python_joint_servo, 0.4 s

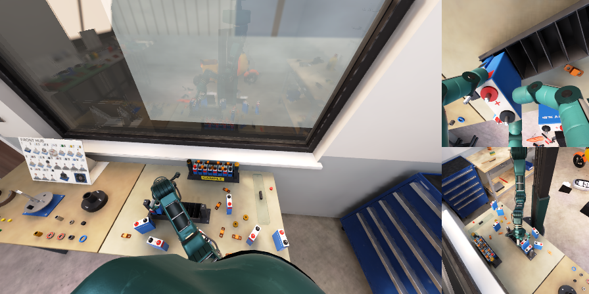R joints -73 16 103 -1 -72 -164, 202 458 1026, -11 18 -98, -50 -86 -10, 48, tips 0 -45 152, 5 3 141, -40 23 152. Torso joints 835. Base. Head 34 46. Camera 97 46 1731, 57 39 -72, 56 -83 0
arm.servo_j([-1.265, 0.274, 1.798, -0.018, -1.254, -2.868])
arm.gripper.move(0.048)
arm.move_thumb(0.000, -0.045, 0.152)
arm.move_index(0.005, 0.003, 0.141)
arm.move_middle(-0.040, 0.023, 0.152)
torso.move(0.835)
base.move(0.000, 0.000, 0.000)
head.move(0.599, 0.801)

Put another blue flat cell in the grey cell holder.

arm.servo_j([-1.252, 0.255, 1.808, -0.005, -1.241, -2.878])
arm.gripper.move(0.034)
arm.move_thumb(0.000, -0.013, 0.142)
arm.move_index(0.005, 0.002, 0.141)
arm.move_middle(0.001, 0.002, 0.135)
